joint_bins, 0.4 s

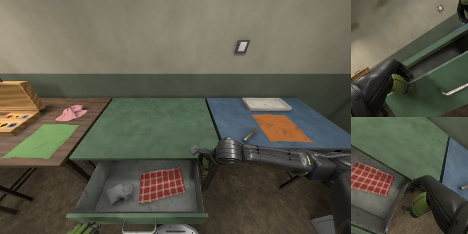R joints 64 50 -83 132 49 -82 86, 352 -121 885, -28 14 -95, 96 -1 -28, 48, tips 15 15 124, 24 78 126, 6 78 125, -10 40 66, -21 39 60. L joints -51 74 -51 121 -104 -81 142, 154 293 819, 66 -14 -73, -74 0 -67, 8, tips 15 -35 125, 21 -59 126, 4 -58 126, -12 -61 122, -27 -63 109. Torso joints 434. Base. Head 0 41. Camera 104 1 1412, 76 0 -66, 0 -100 0

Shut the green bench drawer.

128 128 128 128 128 128 128 128 128 128 128 128 128 128 128 128 128 128 128 128 128 128 128 149 90 125 78 111 140 150 0 128 124 128 128 132 128 128 132 128 128 134 128 128 134 128 128 128 128 128 128 128
